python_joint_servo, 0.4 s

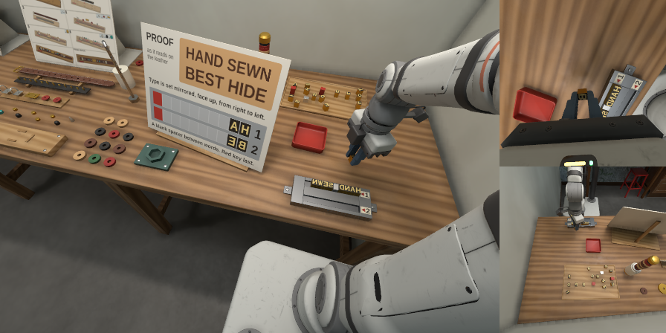R joints -1 -2 129 0 52 63, 402 5 77, 1 0 -100, -89 -46 -1, 17. Torso joints 362. Base. Camera -8 170 541, 54 16 -83, 29 -96 0
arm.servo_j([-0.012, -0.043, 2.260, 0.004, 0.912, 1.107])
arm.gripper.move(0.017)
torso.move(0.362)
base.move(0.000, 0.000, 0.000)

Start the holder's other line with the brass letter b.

arm.servo_j([0.065, -0.225, 2.431, -0.003, 0.930, 1.427])
arm.gripper.move(0.010)
